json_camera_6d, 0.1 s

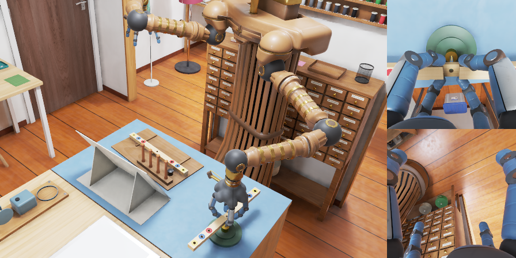R -325 -588 2311, -6 81 58, 33 -53 78, 195, tips 0 -110 179, 109 0 179, 0 109 179, -109 0 179. L 134 341 1422, -5 81 58, -2 -58 81, 44, tips 0 32 178, 30 1 179, -1 -31 178, -30 -1 179. Base. Camera 1204, 5 -81 -58
{"right": {"position": [-0.325, -0.588, 2.311], "rotation": [-0.940, -0.242, 0.240, 0.335, -0.528, 0.781], "gripper": 0.195, "thumb": [0.000, -0.110, 0.179], "index": [0.109, 0.000, 0.179], "middle": [0.000, 0.109, 0.179], "ring": [-0.109, 0.000, 0.179]}, "left": {"position": [0.134, 0.341, 1.422], "rotation": [-0.998, -0.032, -0.046, -0.019, -0.581, 0.814], "gripper": 0.044, "thumb": [0.000, 0.032, 0.178], "index": [0.030, 0.001, 0.179], "middle": [-0.001, -0.031, 0.178], "ring": [-0.030, -0.001, 0.179]}, "base": [0.000, 0.000, 0.000]}

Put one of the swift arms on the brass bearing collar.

{"right": {"position": [-0.325, -0.587, 2.311], "rotation": [-0.940, -0.242, 0.240, 0.335, -0.527, 0.781], "gripper": 0.195, "thumb": [0.000, -0.110, 0.179], "index": [0.109, 0.000, 0.179], "middle": [0.000, 0.109, 0.179], "ring": [-0.109, 0.000, 0.179]}, "left": {"position": [0.132, 0.349, 1.430], "rotation": [-0.999, -0.029, -0.034, -0.011, -0.581, 0.814], "gripper": 0.029, "thumb": [0.000, 0.026, 0.176], "index": [0.023, -0.004, 0.176], "middle": [0.004, -0.024, 0.175], "ring": [-0.020, 0.004, 0.175]}, "base": [0.000, 0.000, 0.000]}
